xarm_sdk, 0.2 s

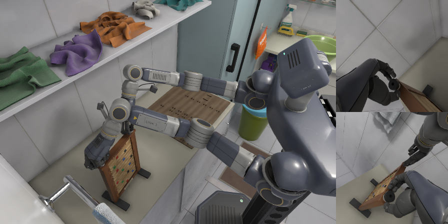R 623 -24 1141, -1 1 -100, 20 98 0, 34, tips 15 23 125, 24 71 125, 7 72 126, -10 40 65, -21 39 58. L 691 154 1141, 0 1 -100, -66 -75 -1, 34, tips 15 -23 125, 24 -71 126, 6 -71 125, -10 -40 64, -21 -39 58. Base. Camera 377 571 1852, 9 -70 -70, -99 -14 0
right.set_servo_cartesian([622.9, -24.2, 1140.8, 179.8, -0.4, 168.7])
right.set_gripper_position(301)
right.move_thumb(14.9, 22.5, 124.5)
right.move_index(24.1, 71.1, 125.4)
right.move_middle(6.7, 71.8, 125.7)
right.move_ring(-9.9, 40.2, 65.2)
right.move_little(-21.3, 38.9, 57.6)
left.set_servo_cartesian([690.6, 153.7, 1141.2, -179.6, 0.0, -41.3])
left.set_gripper_position(298)
left.move_thumb(15.3, -22.6, 124.7)
left.move_index(23.8, -71.3, 125.7)
left.move_middle(6.4, -71.2, 125.3)
left.move_ring(-9.5, -40.0, 64.3)
left.move_little(-21.2, -38.9, 58.3)
base.move(0.0, 0.0, 0.0)

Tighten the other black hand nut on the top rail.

right.set_servo_cartesian([621.5, -24.9, 1141.6, 179.9, -0.3, 168.5])
right.move_thumb(14.7, 22.6, 124.6)
right.move_index(24.1, 70.8, 125.3)
right.move_middle(6.7, 71.6, 125.7)
right.move_ring(-9.9, 40.4, 64.9)
right.move_little(-21.1, 38.9, 58.5)
left.set_servo_cartesian([689.9, 153.2, 1141.8, -179.8, -0.1, -41.3])
left.move_thumb(15.4, -22.1, 124.8)
left.move_index(23.7, -71.1, 125.6)
left.move_ring(-9.5, -39.8, 65.4)
left.move_little(-21.0, -38.9, 59.4)
